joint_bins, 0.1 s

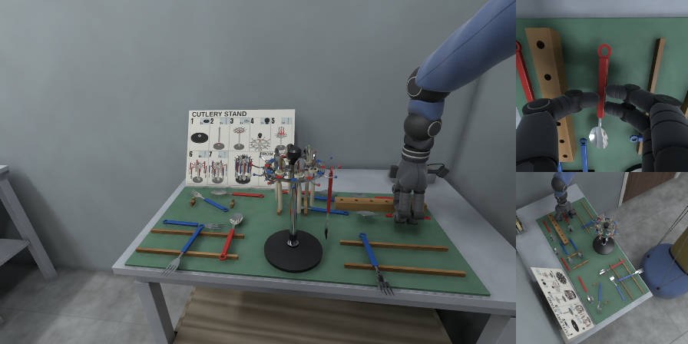R joints 82 55 -122 77 -51 3 -62, 739 -604 43, 0 0 -100, -100 6 0, 6, tips 0 -15 159, 15 14 160, -15 14 160. Torso joints 895. Base. Camera 76 -320 504, 88 16 -44, 15 -99 -5

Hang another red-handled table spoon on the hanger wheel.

129 128 128 129 127 128 128 0 128 128 128 128 128 128 128 128 128 128 128 128 128
